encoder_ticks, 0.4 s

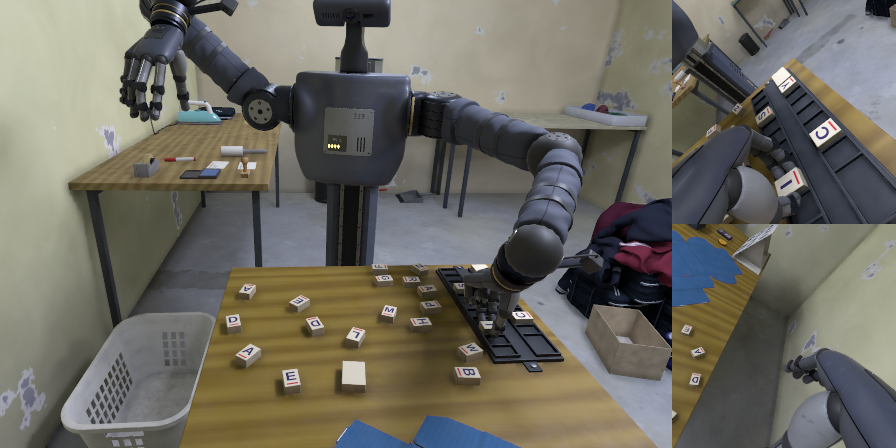R joints -7 132 30 113 111 -60 43, 478 -274 367, 0 0 -100, 100 0 0, 96, tips 15 -12 123, 21 106 124, 4 106 125, -13 107 122, -28 104 102. L joints 83 39 -98 62 111 -108 -145, 514 311 26, 0 0 -100, 98 19 0, 20, tips 15 -29 124, 24 -64 125, 7 -64 125, -10 -42 58, -21 -41 52. Torso joints 647. Base. Camera 1180 111 465, -92 -12 -38, -14 99 3
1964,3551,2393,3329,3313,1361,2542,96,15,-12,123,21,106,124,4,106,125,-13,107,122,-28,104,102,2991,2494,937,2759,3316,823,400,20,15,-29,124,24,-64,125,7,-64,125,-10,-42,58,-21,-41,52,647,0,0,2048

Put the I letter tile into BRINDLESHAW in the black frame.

1965,3550,2393,3330,3312,1361,2542,96,15,-12,123,21,106,124,4,106,125,-13,107,122,-28,104,102,3003,2495,918,2763,3329,830,399,26,15,-25,125,24,-68,125,7,-68,126,-10,-41,58,-21,-41,52,647,0,0,2048
